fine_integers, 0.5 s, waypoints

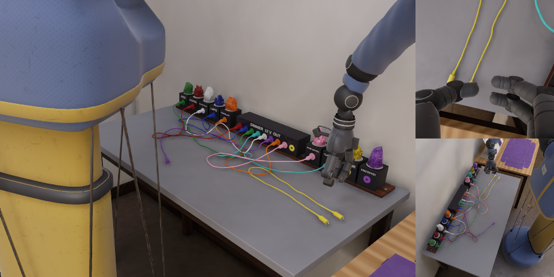R 359 -644 87, -3 1 -100, 95 -32 -3, 18, tips 0 -21 159, 15 20 160, -15 19 160. Base. Camera -837 -649 723, 86 30 -41, 34 -94 2
35858,-64374,8690,-25337,-18210,307,1787,0,-2088,15868,1517,1962,16009,-1517,1935,16001,0,0,0

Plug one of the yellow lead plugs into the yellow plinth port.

29659,-68329,5216,-27476,-13682,621,1781,0,-2052,15869,1517,1932,15994,-1517,1923,16009,15,-6,3
